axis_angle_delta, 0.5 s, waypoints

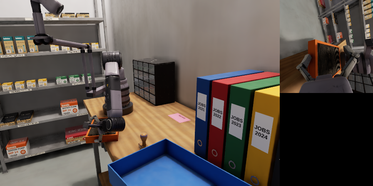R 78 -390 61, -83 38 -42, -32 30 90, 92. Camera 587 -1050 455, -36 89 -27, 93 36 -5

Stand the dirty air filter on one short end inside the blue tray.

position: -0.4 -1.6 -2.6; rotation: 0.84 0.53 0.10 11.5; gripper: 9.1
